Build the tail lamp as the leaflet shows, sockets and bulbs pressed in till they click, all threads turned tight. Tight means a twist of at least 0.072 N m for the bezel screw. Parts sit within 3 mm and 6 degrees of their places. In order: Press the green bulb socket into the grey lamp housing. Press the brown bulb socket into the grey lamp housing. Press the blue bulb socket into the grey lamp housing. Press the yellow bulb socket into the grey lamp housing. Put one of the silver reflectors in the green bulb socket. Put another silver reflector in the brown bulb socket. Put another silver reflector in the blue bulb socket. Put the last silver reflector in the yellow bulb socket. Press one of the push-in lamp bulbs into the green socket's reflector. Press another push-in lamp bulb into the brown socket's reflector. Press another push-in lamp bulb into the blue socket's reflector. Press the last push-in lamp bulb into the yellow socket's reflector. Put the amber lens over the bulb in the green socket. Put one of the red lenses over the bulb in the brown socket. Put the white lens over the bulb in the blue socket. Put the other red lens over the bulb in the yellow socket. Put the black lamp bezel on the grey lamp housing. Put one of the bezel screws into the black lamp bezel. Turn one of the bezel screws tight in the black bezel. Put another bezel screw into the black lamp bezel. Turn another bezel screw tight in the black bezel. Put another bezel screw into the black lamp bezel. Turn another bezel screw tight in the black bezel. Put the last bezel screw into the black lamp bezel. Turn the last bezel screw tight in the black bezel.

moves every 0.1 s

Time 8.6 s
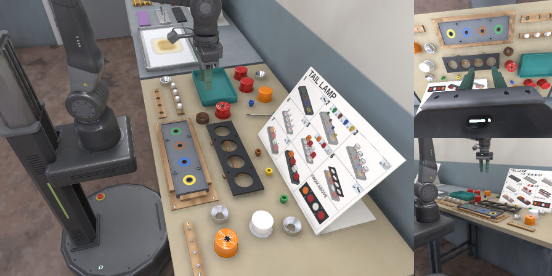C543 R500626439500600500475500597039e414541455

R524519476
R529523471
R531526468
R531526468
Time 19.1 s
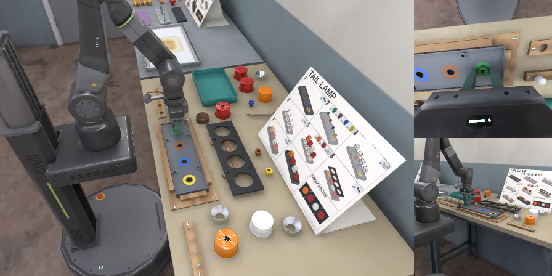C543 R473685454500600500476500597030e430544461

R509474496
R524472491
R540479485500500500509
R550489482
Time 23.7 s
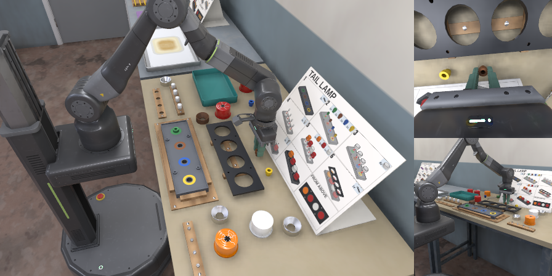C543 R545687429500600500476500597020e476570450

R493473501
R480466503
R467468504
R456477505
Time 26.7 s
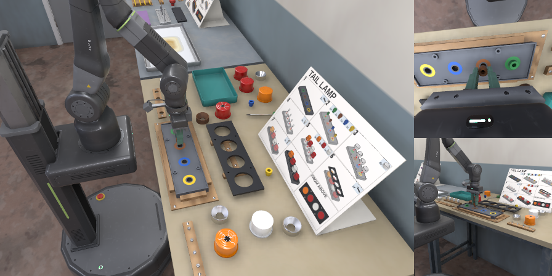C543 R477678435500600500476500597020e428544454

hold
R500505501
R500511501
R500513501
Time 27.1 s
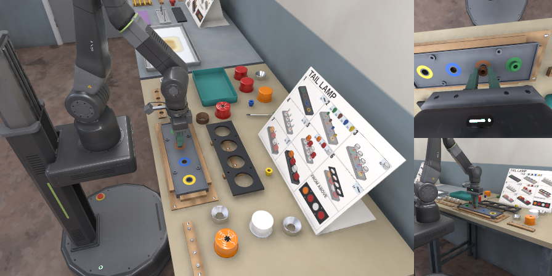C543 R477681435500600500476500597020e431544454

R500511501
R499509501
R499509500
R499510500
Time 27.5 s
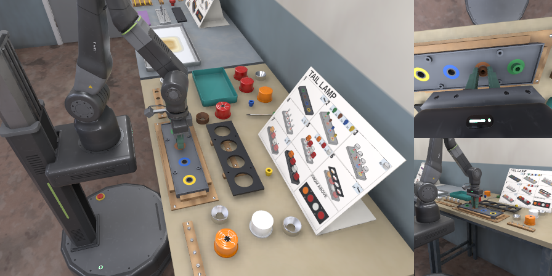C543 R477684435500600500476500597020e434545453

R499510500
R499509501
hold
hold
R499504500
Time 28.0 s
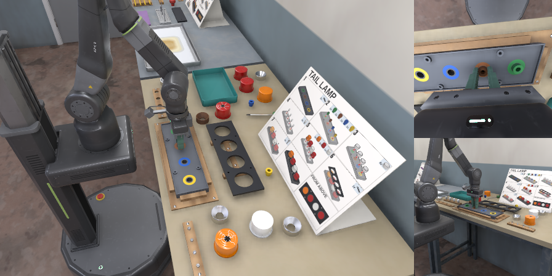C543 R477684435500600500476500597020e435546453

R499501500500500500511
R499500501
hold
hold
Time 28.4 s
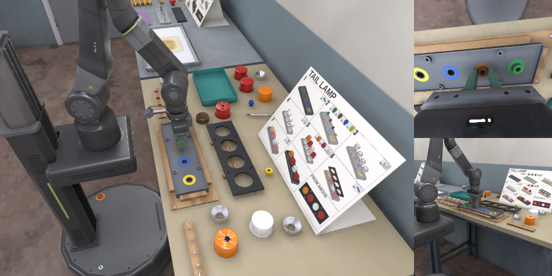C543 R477684436500600500476500597031e435546454

R500499500
hold
hold
hold
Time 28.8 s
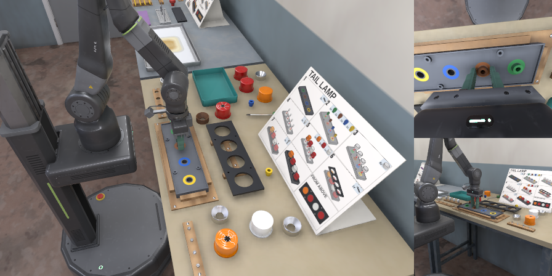C543 R477684435500600500475500597031e435545453

R502488502
R506476506
R517474517
R529479528500500500509
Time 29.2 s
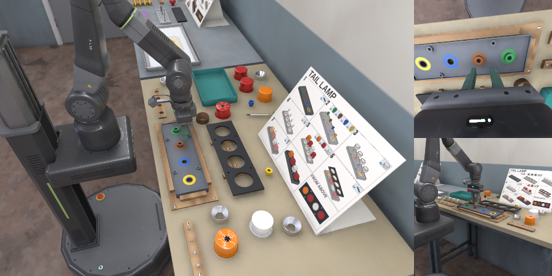C543 R483675440501600500476500597031e428544455

R537488534
R539495535
R539499536
R539500536
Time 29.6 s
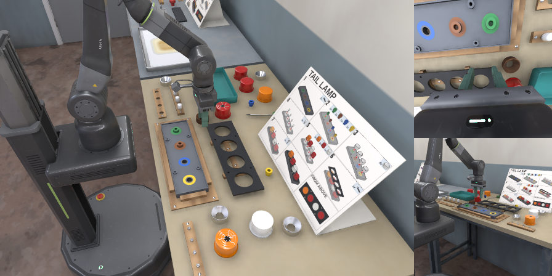C543 R499673456500600500476500597040e436546460

R539501536
R539500536
R539500536
R538500535
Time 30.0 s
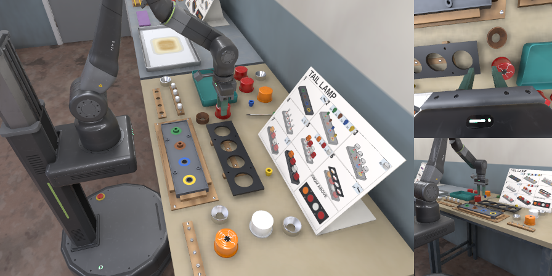C543 R517673472500600500476500597040e447551468

R538500535
R539499535
R539500536
R538500535
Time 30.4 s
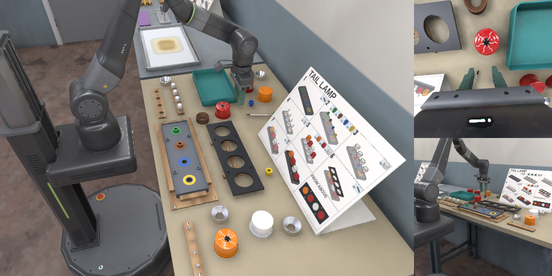C543 R534674488500600500476500597040e458559476

R536501533
R532503530
R523507521
R513509512500500500500
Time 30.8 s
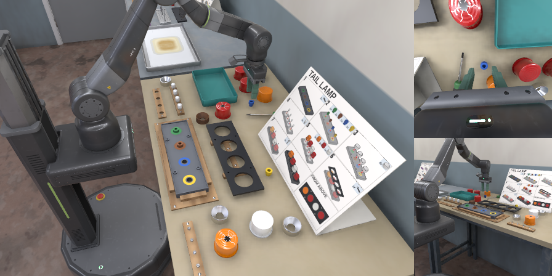C543 R546676499500600500476500597040e468568483

R505506505
hold
hold
hold
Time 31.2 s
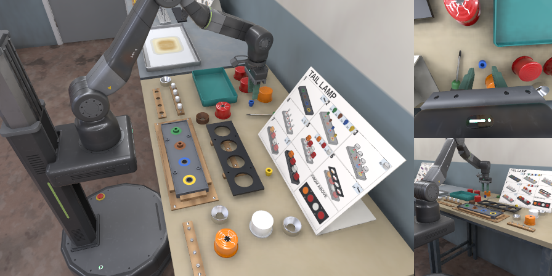C543 R547677500500600500476500597040e470569484

hold
R499499499
R499499498
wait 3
R498507500
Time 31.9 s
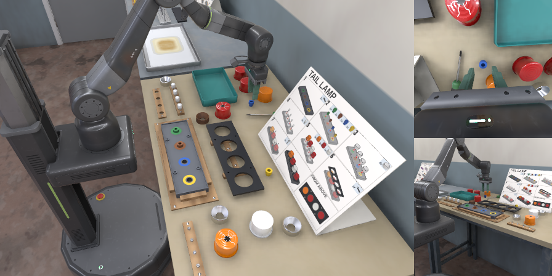C543 R547677499500600500476500597040e469569484

R498515500
R498518499
R499516499
R499513499
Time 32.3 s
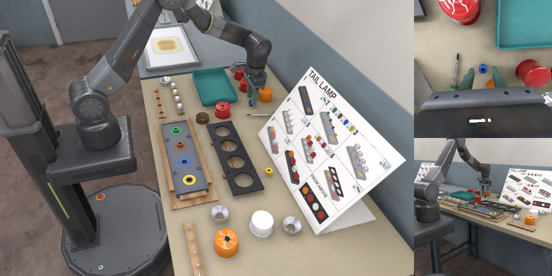C543 R546684499500600500476500597040e472572485

R499509500
R499504500
hold
hold
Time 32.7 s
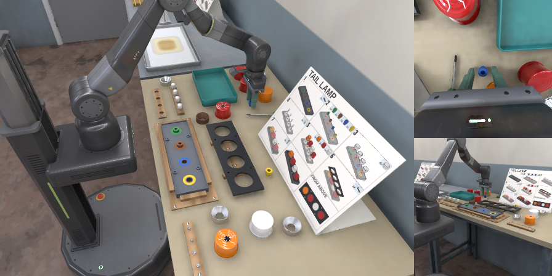C543 R546687499500600500476500597040e473573485

R499499499500500500460
hold
hold
hold
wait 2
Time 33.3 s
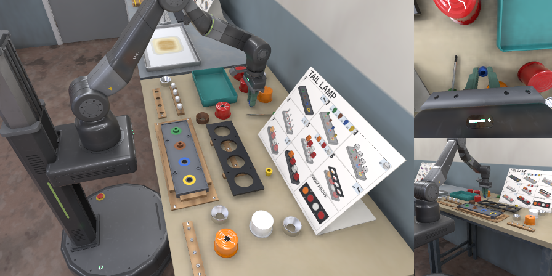C543 R546687499500600500476500597020e473573485

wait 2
R498486499
R496473495
R487466484
R477469472
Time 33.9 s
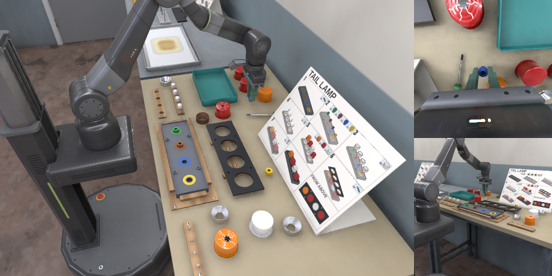C543 R544678496500600500475500597020e468567482

R471478464
R467490459
R466497457
R466499457
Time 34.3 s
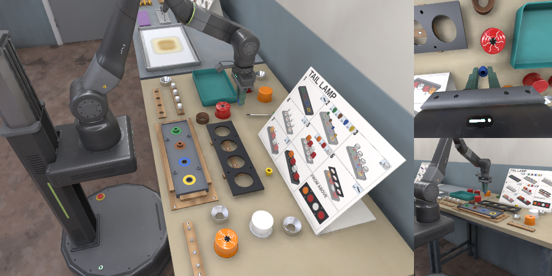C543 R531672479500600500476500597020e457557473

R466499457
R465499457
R465499457
R465499458
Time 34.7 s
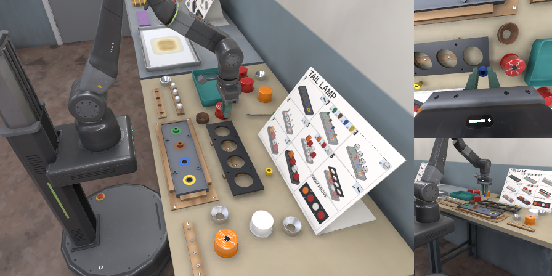C543 R518672463500600500476500597020e448551464

R465499458
R465499458
R466500457
R466500457
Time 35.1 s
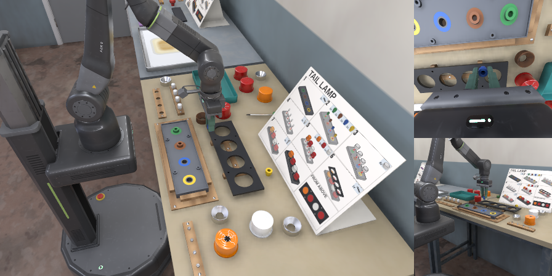C543 R502672442500600500475500597020e439547456

R466499458
R466500458
R467503460
R471506464
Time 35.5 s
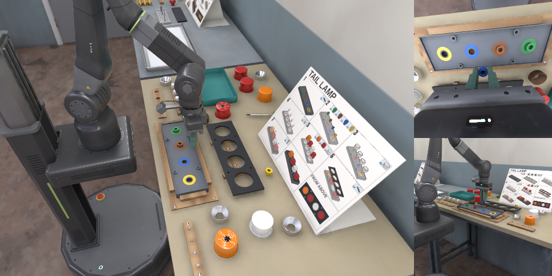C543 R487672424500600500476500597020e432545450

R480511476
R490514487
R496510495
hold
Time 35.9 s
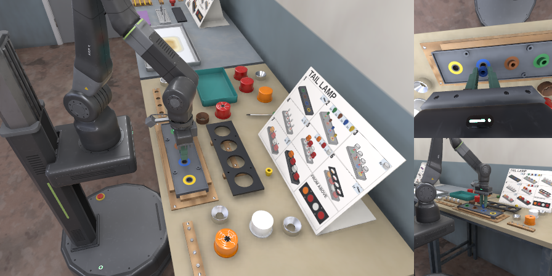C543 R482677416500600500476500597020e433545446

hold
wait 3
R500500501
R500500502
hold
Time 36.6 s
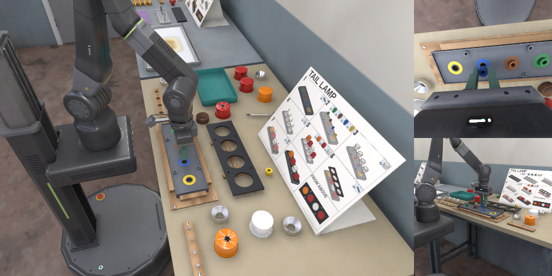C543 R482677417500600500476500597020e434546446

hold
hold
R500506500
R499513500
R499515500
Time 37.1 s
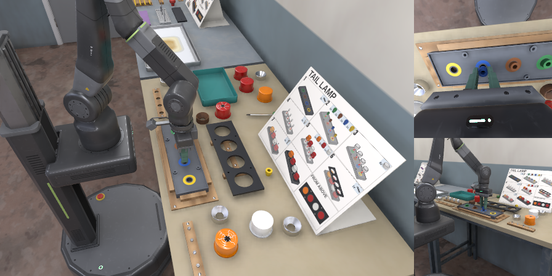C543 R482681416500600500476500597020e436546446

R499513500
R500510500
R500509500
R500510500
